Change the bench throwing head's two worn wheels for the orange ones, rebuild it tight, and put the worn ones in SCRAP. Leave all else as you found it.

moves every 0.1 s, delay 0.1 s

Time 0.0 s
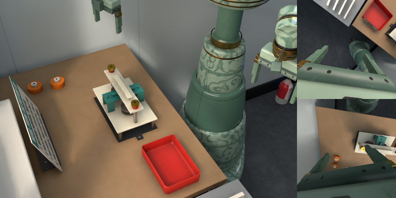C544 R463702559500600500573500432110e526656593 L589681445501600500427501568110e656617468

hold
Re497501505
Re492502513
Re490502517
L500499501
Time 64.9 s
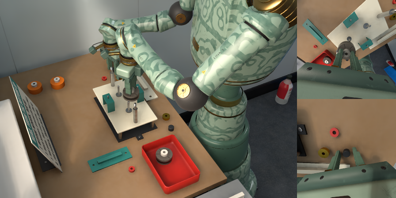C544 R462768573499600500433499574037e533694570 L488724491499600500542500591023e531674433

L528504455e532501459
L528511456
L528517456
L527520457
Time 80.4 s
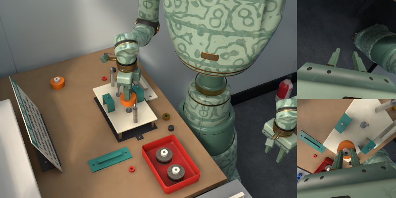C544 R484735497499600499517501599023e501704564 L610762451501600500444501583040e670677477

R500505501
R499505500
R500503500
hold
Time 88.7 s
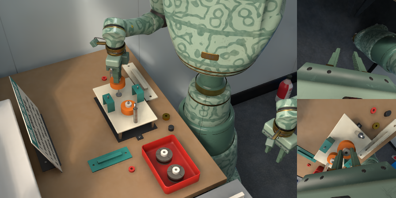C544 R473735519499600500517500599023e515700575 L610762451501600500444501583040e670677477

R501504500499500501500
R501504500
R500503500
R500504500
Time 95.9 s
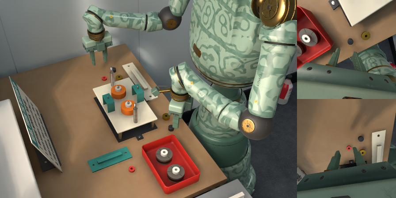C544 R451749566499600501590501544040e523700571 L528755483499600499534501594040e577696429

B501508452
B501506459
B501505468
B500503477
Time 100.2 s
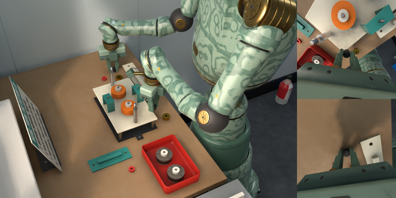C544 R462768573500600499596501528021e534699567 L504745493501600498550501586021e545695435

L458475514
L463485513500501501500
L470496511
L483503506
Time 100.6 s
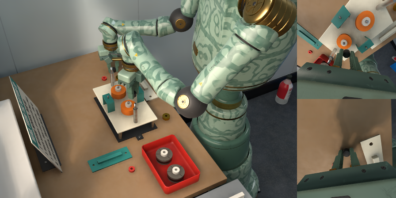C544 R462768573500600499596501528021e534699567 L487736499501600498552501585021e531689444

L494505502
L500504500
L501502499
hold
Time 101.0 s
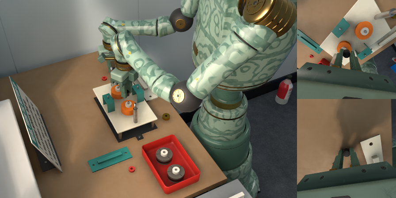C544 R463768573500600499596501528021e534699567 L482737501500600498552501585021e529688447

hold
L504507495
L506514490501500500500
L505514491
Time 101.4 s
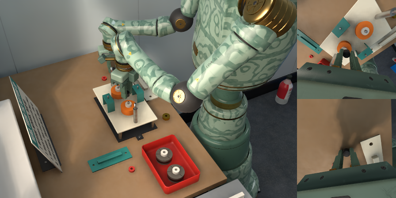C544 R462768573500600499596501528021e534699567 L483739500500600498552502585021e530688447

L502508496
L501506499
L501506500
hold
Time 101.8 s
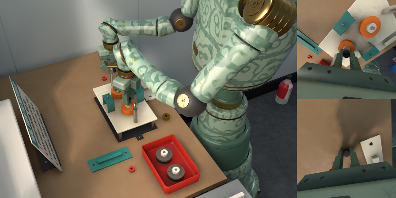C544 R462768573500600499596501528021e534699567 L484743497500600499552501585021e533690445

L501502500
hold
hold
L501503500
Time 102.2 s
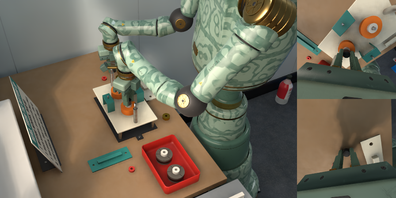C544 R462768573500600499596501528021e534699567 L484744497500600499552501585021e533690445

L501507500
L501509500
L501510500
L501511500
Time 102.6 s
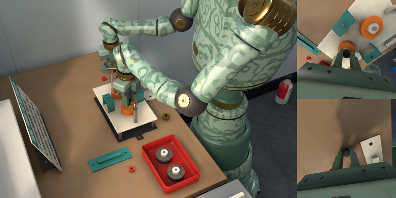C544 R463768573500600499596501528021e534699567 L484745497500600499552501585021e533690445

hold
R499500500
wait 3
L501512500
hold
L499500500500500500500
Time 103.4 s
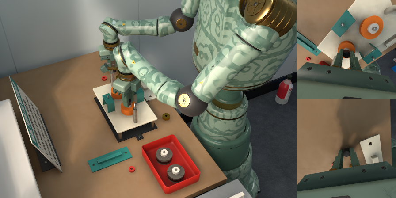C544 R463768573500600499596501528021e534699567 L484746497500600499552501585021e533690445

hold
hold
hold
hold
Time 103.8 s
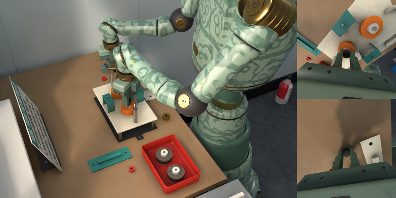C544 R463768573500600499596501528021e534699567 L484746497500600499553501585021e533690445

R501486496 L499500500500500500517
R502470490
R504461478e508502495
R506459468e507502501
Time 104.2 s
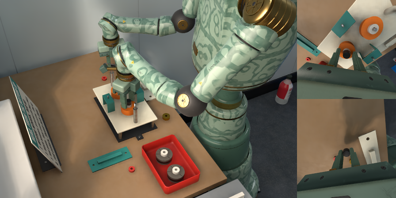C544 R463760570499600499596501528021e535700566 L483746497500600499553500585038e533690445

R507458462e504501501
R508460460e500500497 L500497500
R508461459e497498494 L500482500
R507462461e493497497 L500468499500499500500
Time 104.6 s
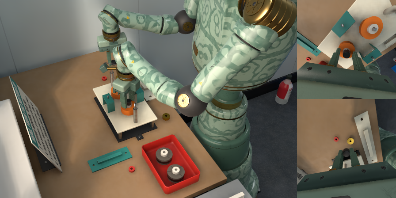C544 R466743554499600499596501528021e538700565 L483745497500600499553501585038e533690445

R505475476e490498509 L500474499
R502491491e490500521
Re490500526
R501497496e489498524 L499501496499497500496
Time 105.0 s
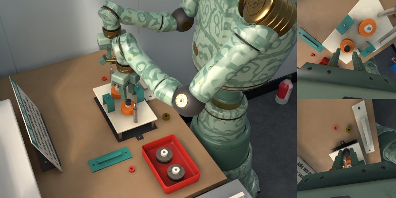C544 R468735546500600499596501528021e534700568 L483736497500600499552501586038e531688443

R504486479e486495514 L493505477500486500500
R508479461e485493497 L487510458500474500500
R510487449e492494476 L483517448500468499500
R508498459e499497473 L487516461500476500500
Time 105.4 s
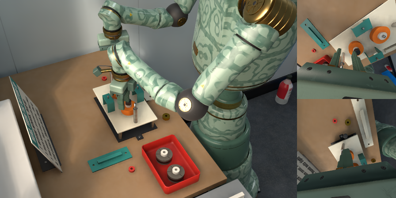C544 R470729535499600499596501528000e529698573 L479739486500600499528501596034e533688439

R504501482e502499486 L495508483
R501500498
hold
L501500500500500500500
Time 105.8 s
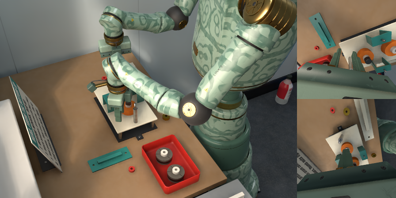C544 R471729527500600499596501528000e529697566 L477743479500600499514501599034e535688435

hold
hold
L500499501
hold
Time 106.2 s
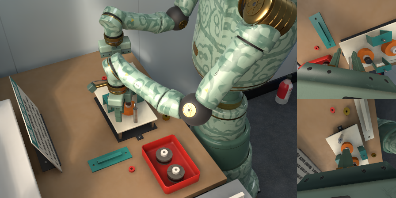C544 R471729527500600499596501528000e529697566 L477743478500600499514501599034e535688435

hold
R496497516500487500538 L496506487500492500500
R491495534500474500500 L491513473500483500500
R486502547500465501500 L488518463500477500500
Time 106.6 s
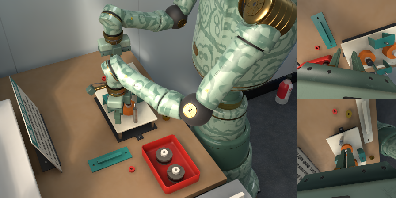C544 R470729531500600499592501539021e528697569 L476744475501600499506501600034e535688435

R485512550500461501500 L487520459500474500500
R486521550500461500500 L487523456500473501500
R487526548500463500500e507502522 L488524459500475501500
R488530546499464501500e510504510 L491523471499482500500
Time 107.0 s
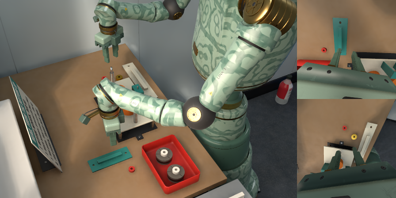C544 R464735552500600499558501581038e526697584 L471754457501600499469501595034e536688431

R488531546500464501500e509504502 L495520484499490500500
R488531546500464501500e505502498 L498512494500496501500
R488531546500464501500e500500497
R488532544501466501500e496499495
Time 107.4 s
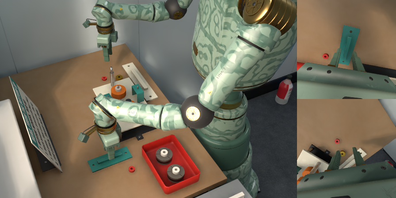C544 R458748571501600498509502600038e529698586 L469760451501600499456501590034e536688431

R489534540501469501500e492497493
R493532527501478501500e492497489
R497527514501488501500e493497487
R499516503e496499490
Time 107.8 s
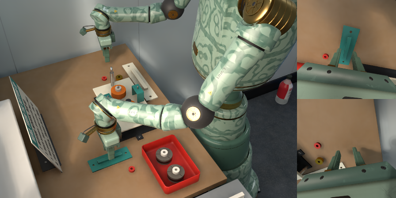C544 R454762586501600499471502596038e526696584 L469760451501600499457501590034e536688431

hold
hold
R501499500500500500500
hold
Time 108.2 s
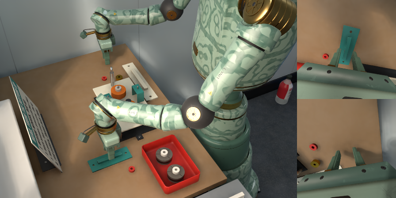C544 R454764586501600499469501595038e525696581 L469760451501600499457501590034e536688431

hold
R490498501506498505495e499500488
R478495504512496511500e500500482
R463487505517495520500
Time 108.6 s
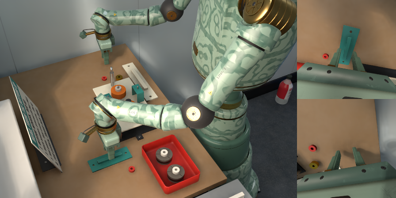C544 R451764586496600504467495594038e525696580 L469760451501600499457501590034e536688431

R451480505519495527500
R443471498516494533500
R440462491512493536500
R442455482508491538500
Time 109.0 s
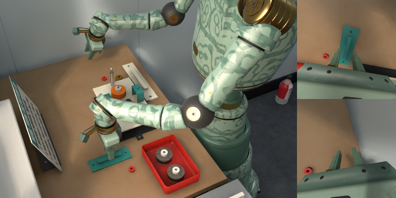C544 R431754587457587525470461587033e526696573 L469760451501600499457501590034e536688431

R446450473503489538500
R453446465499487536500e504502500
R461444459496484534500
R469443453493481533500
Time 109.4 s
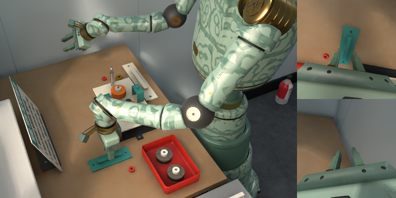C544 R410734575417554516481445582033e527697570 L469760451501600499457501590034e536688431

R477443449491479530500e497500525
R488446446490476526500e492497540
R497451444489473523500e487492543
R507456442489470519500
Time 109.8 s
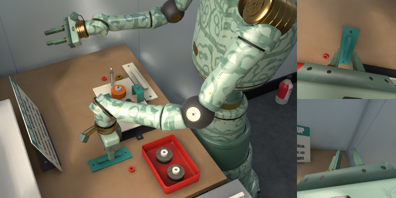C544 R402711553403517483477448582033e526697578 L469760451501600499457501590034e536688431

R515461442490468515500
R523468445492466511500e483484528
R530475450494466507500e483485521
R536483455496465503500e485485518
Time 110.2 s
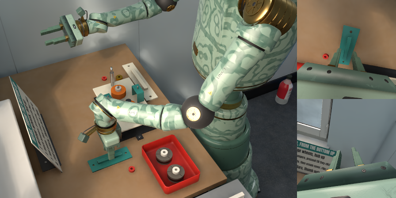C544 R409696530419494442451451573033e519691592 L469760451501600499457501590034e536688431

R540489461498464500500e485486513
R543497469502465497500e487487510
R544504476506466495500e488488507
R545511485510468492500e489488506
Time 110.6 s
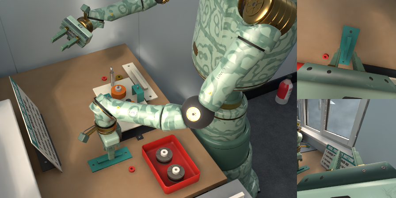C544 R425693515455495411422453542033e514686597 L469760451501600499457501590034e536688431

R544516494513469490500e489488506
R542521505517472489500e485484509
R538525514520474488500e484478513
R534527525523477487500
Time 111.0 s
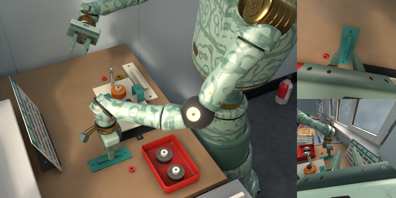C544 R443701514496518402408462497033e509681601 L469760451501600499457501590034e536688431

R529528534526480487500
R523527542529484488500
R517524546529487489500
R511518542524491492500
